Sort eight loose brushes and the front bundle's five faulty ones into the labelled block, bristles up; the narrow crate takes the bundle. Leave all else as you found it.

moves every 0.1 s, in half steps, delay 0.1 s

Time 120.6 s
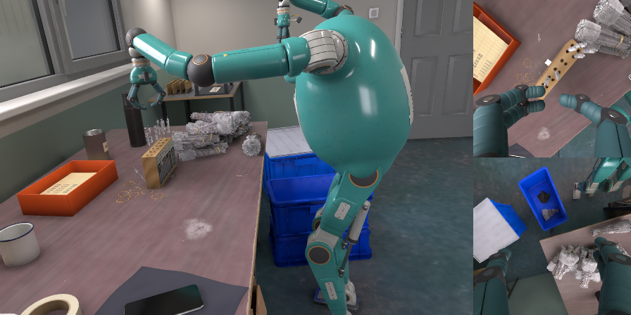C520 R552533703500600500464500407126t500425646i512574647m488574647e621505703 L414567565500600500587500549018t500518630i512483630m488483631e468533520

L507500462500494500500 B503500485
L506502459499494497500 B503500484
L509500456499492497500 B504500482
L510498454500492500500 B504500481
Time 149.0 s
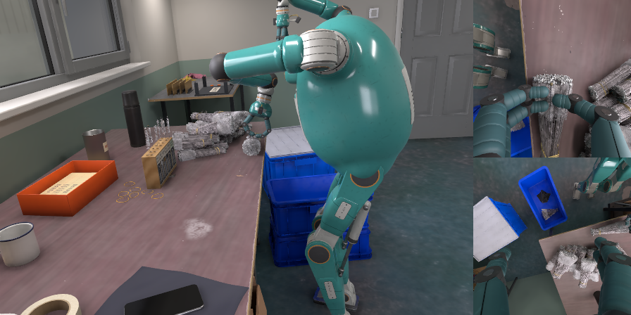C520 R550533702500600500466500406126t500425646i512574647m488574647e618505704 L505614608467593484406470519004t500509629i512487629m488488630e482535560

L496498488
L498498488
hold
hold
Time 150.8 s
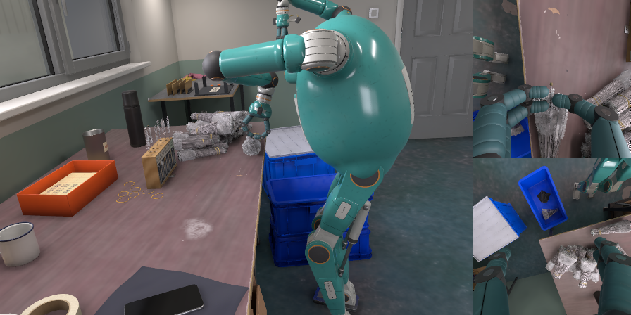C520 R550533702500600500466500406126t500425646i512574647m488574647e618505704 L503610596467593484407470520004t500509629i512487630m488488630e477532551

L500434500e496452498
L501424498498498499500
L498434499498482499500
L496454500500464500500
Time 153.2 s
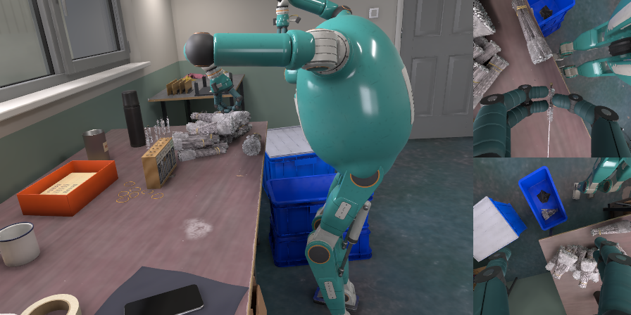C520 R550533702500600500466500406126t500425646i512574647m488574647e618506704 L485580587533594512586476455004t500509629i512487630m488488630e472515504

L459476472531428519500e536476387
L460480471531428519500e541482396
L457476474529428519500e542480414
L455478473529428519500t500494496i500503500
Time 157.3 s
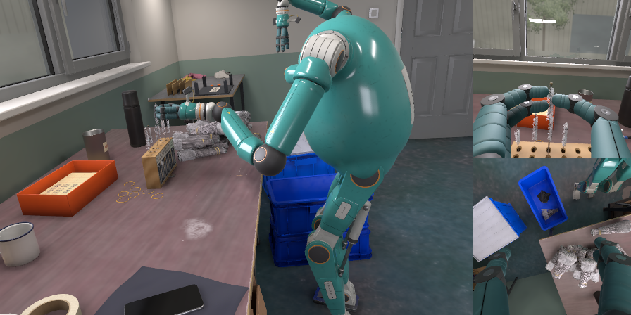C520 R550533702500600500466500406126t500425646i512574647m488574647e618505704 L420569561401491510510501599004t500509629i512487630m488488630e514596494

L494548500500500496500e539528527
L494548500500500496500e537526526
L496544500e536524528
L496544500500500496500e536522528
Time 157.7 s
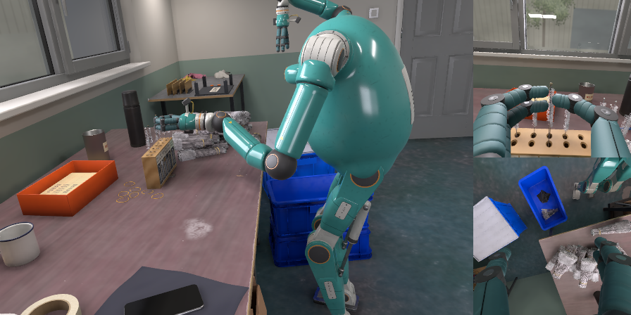C520 R550533702500600500466500406126t500425646i512574647m488574647e618506704 L419580561401493510510501599003t500509629i512487630m488488630e523602500

L497532501e529516525
L500520500t500496497m500504499e521510517
L503510499t500499499i500501500m500501500e516508513
Lt500501500i500499500m500499500e514506512
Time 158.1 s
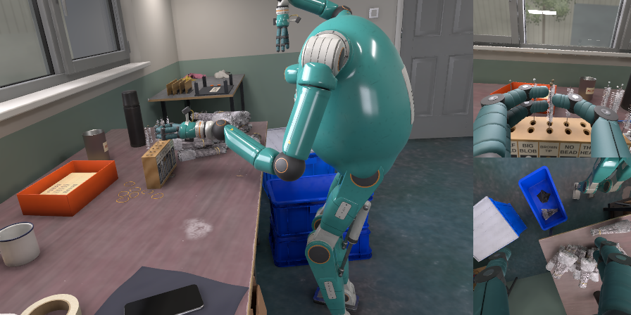C520 R550533702500600500466500406126t500425646i512574647m488574647e618505704 L418585561401495510510501599003t500509629i512487630m488488630e528604504

Lt500502500i500498500m500498500
Lt500504500i500496500m500496500
Lt500505500i500495500m500495500
L500500500t500506500i500498500m500498500
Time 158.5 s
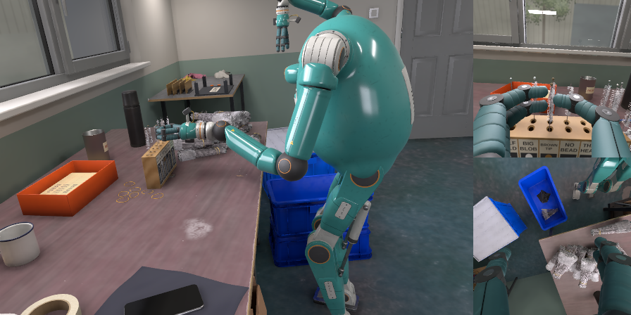C520 R550533702500600500466500406126t500425646i512574647m488574647e618505704 L419586561401495510510501599009t500512629i512485630m488485631e529605505

Lm500499500
Lt500503500
hold
Lt500501501
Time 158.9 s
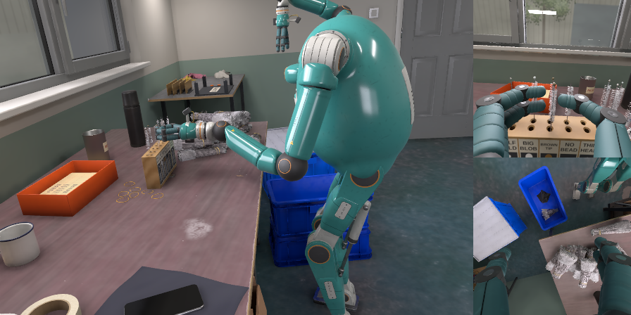C520 R550533702500600500466500406126t500425646i512574647m488574647e618505704 L419586561401495510510501599016t500517630i512483630m488484631e529605505

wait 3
Li500500501
hold
hold
R500502500500502500500t500504500i500496500m500496500 L519498497e523510507
R497506501501506498500t500512500i500488500m500488500 L537494494e546516510
R497508501499510497500 L546492489499500497500
R496510500499514497500t500510499i500490499m500490499 L543488479496502494500t500504500i500496500m500496500
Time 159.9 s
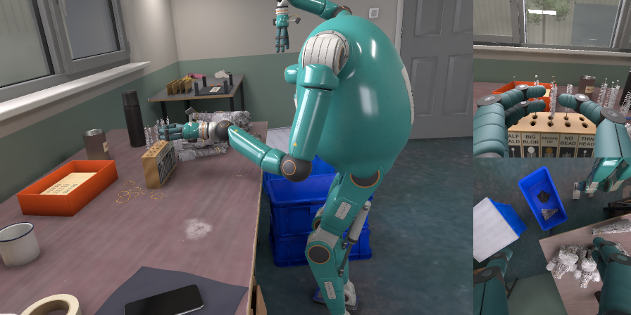C520 R549534702501600500464501407116t500433646i512566647m488566647e617505704 L424585560401495510510501599016t500517630i512483631m488484631e535607505

R491520501498522495500t500507499i500490499m500490499 L537488468490506483500t500512501i500488500m500488500
R488528502498532495500t500506500i500489500m500489500 L529484456484512470500t500514500i500486500m500486500e473470409
R484538502497542492500t500506500i500488500m500488500 L525482443480516459500e448448385
R481546503496552490500t500506500i500487498m500487498 L527480433476520453500e437428379
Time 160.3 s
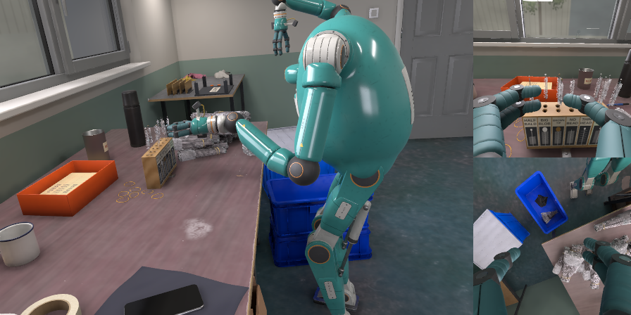C520 R548538702504600498446501416094t500442645i512553646m488553646e615503704 L431582552402513516517507598039t500529630i512473631m488473631e532601487

R479550504496556490500t500507500i500488494m500488494 L528480432473522450500e433412384
R479550504496558490500t500508500i500487488m500487488 L528478432473522450500e436400398
R479550504496558490500t500509499i500488486m500488486 L528478432474520448500e444394414
R481550505496558490500t500509496i500489490m500489490 L529480430472520447500
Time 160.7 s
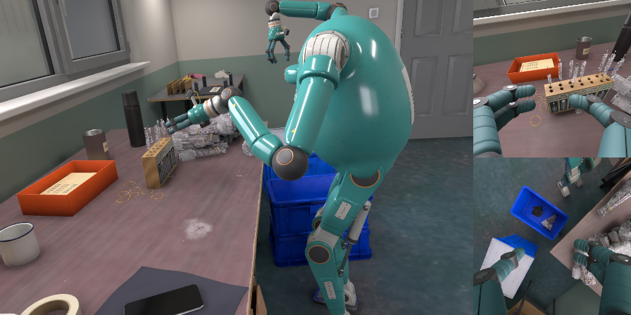C520 R543549703511599491417504445068t500450645i512536638m488536638e610501704 L438579537417550524536516592045t500532630i512469631m488469631e519581465

R481550505496560490500t500509492i500490495m500490495 L527480429474520448500
R481552505496560488500t500510488i500490498m500490498 L525482430474520448500
R479552504496558490500t500512488i500489500m500489500 L526480431474520448500
R479550504496558490500t500510492i500495500m500495500 L526482433474520448500
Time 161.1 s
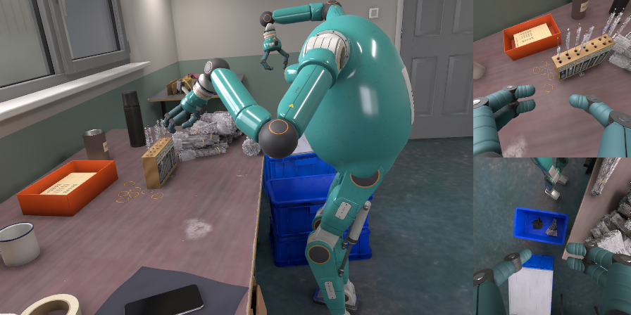C520 R539560704514597482402512486043t500463636i512524631m488524631e603498704 L445575522446582520555517582046t500532630i512469631m488469631e512560455

R481548505498556490500t500508496i500495500m500495500 L525484435474520448500e476394475
R483548504498554490500t500506499 L524482436475520451500e484370472
R486542503497548492500t500505500 L523484445478516459500e490380483
R488534504497540492500t500508500 L518488456481512466500e494408493
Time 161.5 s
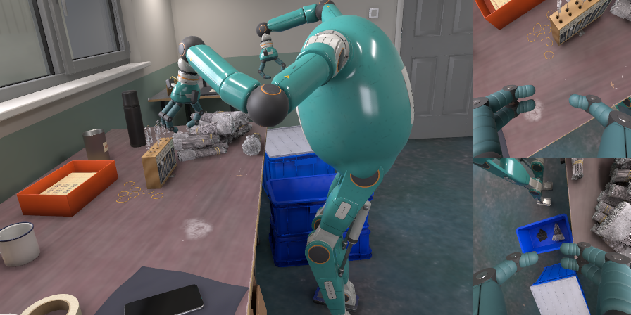C520 R534571704513596474406520526027t500473630i512518631m488518631e597498704 L451572507482598508571507570046t500532630i512469631m488469631e509537450

R490520502499526497500 L511490468488510476500e496438498
R495514502499516497500t500505500 L506498481493506484500e497464501
R497508501499510497500t500500499i500499500m500499500 L505500489495504491500e497478503
R496504500500506500500t500502498i500497499m500497499 L503496493496502494500e500482500
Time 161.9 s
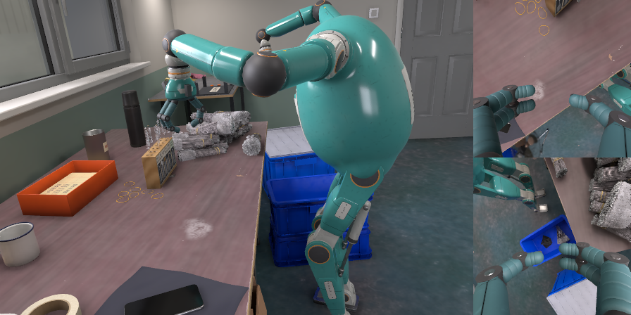C520 R533575704511595470413524543020t500480630i512517631m488517631e595497703 L454570501498600501576501565046t500532630i512469631m488469631e508526450

R500506500t500500499i500499500m500499500 Le497496501
Rt500503499i500498499m500498499 L501500498
R500498500500500500500t500501501i500501500m500501500
hold
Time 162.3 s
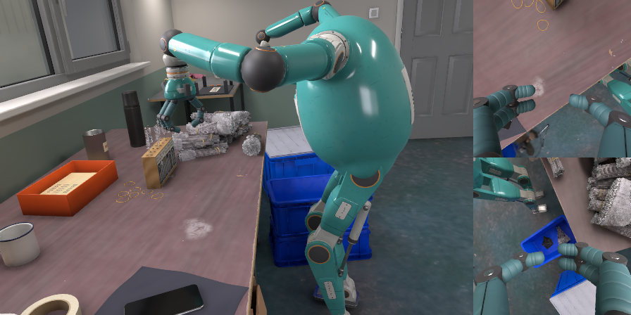C520 R532576704511595470414524544017t500482628i512515630m488515630e595498704 L454570500500600500576500565046t500532630i512469631m488469631e508525450

L500502500
B500502501
B499506504
B497511508
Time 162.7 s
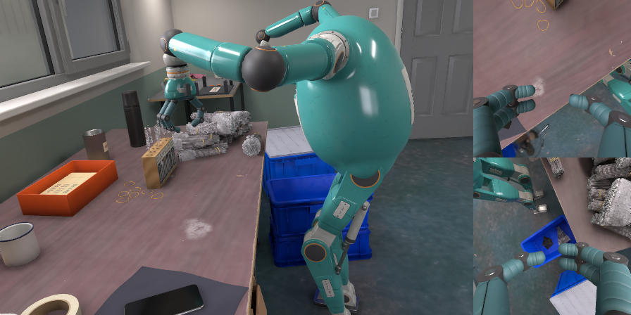C520 R532576704511595470414524544017t500482629i512516630m488516630e594498703 L455570499500600500576500565046t500532630i512469631m488469631e508526449

B495516511
B494520514
B494524517
B493527519
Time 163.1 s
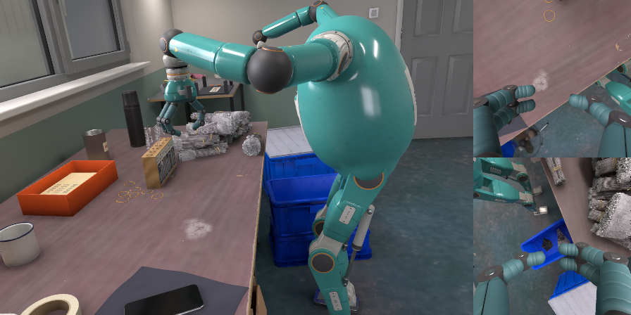C520 R527576694512595471412524541018t500482629i512516630m488516630e588498695 L457570487500600500574500568046t500532630i512469631m488469631e513526437

B492530521
B491533523
B490535525
B489536526
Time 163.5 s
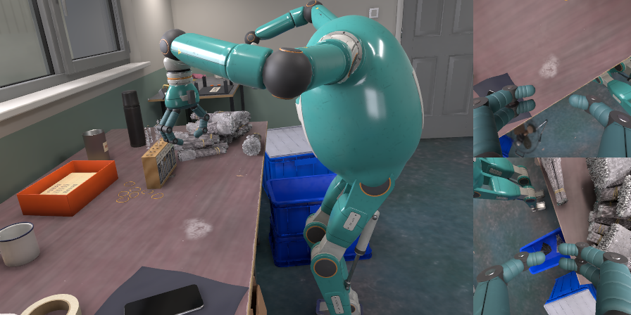C520 R518576677514595471409524535018t500482629i512516630m488516630e579498680 L461570465500600500569500572046t500532630i512469631m488469631e521526418

B489537526
B489537527
B490537527
B490536526
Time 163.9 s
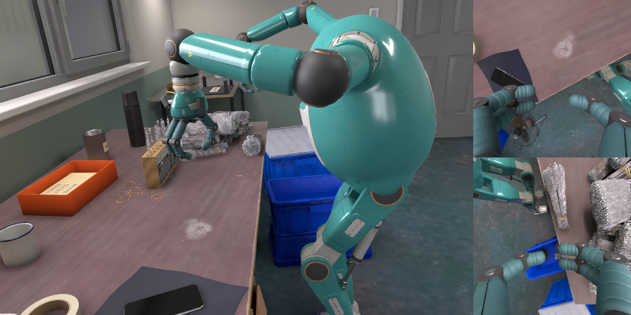C520 R508576654516595473407524528018t500482629i512516630m488516630e569498663 L470570439500600500563500578046t500532630i512469631m488469631e533526397

B490535525
B490534524
B491532522
B492528520
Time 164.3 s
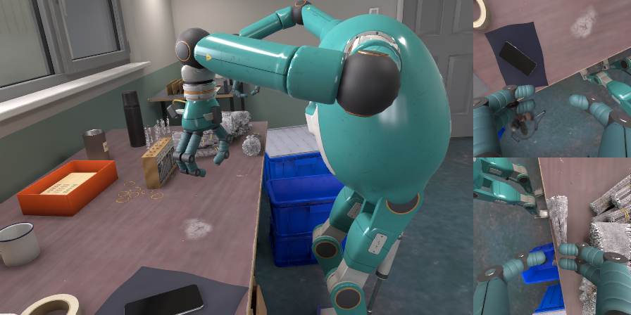C520 R502576633518595474405524521018t500482629i512516630m488516630e562498646 L479570415500600500557500582046t500532630i512469631m488469631e545526379

B493525518
B494521515
B496518512
B497513509
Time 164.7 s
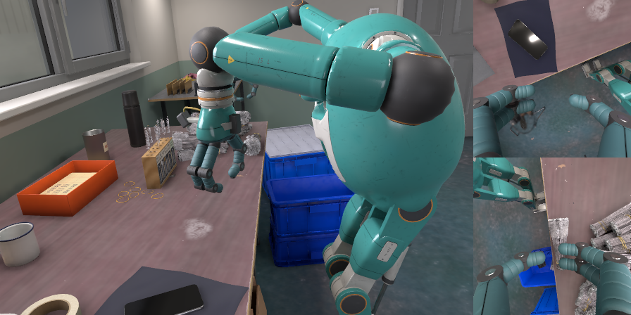C520 R498576618519595475404524516018t500482629i512516630m488516630e557498635 L487570399500600500553500585046t500532630i512469631m488469631e553526367

B498509506
B499504503
hold
hold
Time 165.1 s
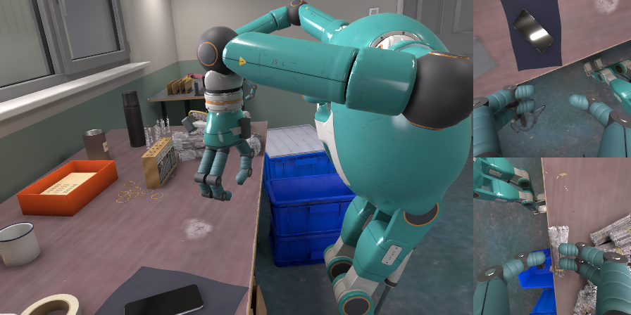C520 R497576613520595475404524514018t500482629i512516630m488516630e556498633 L489570394500600500551500586046t500532630i512469631m488469631e556526364

hold
hold
R501516498
R499538497
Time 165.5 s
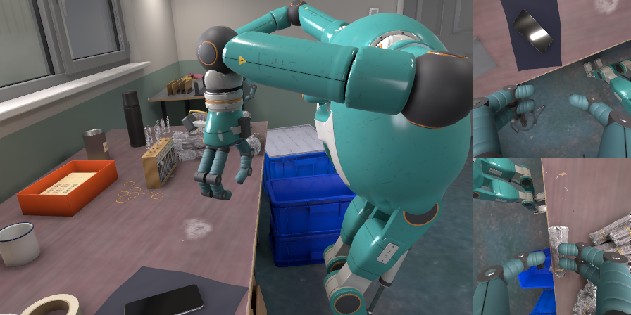C520 R497576613520595475404524514018t500482629i512516630m488516630e556498633 L489570395500600500551500586046t500532630i512469631m488469631e555526364

R499566497e472500489
R500586496e458498481
R500594496e450502475
R498592495e451516478
